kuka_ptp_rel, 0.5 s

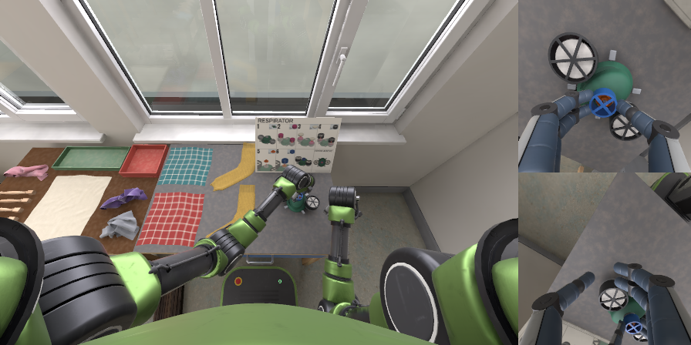R joints 10 -14 124 -25 -78 -141, 402 -324 864, 0 0 -100, -64 77 0, 27, tips 0 -23 145, 12 21 146, -12 21 147. L joints -43 20 79 12 -61 161, 485 -191 836, 0 0 -100, 50 -87 0, 30, tips 0 24 145, 12 -24 146, -12 -24 146. Torso joints 641. Base. Head 0 57. Camera 102 -1 1633, 54 0 -84, 0 -100 0

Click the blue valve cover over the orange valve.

R: GRIP(26.3)
L: PTP_REL {A1 -0.02, A2 0.14, A3 -0.56, A4 0.38, A5 0.23, A6 -0.62}
L: GRIP(15.5)
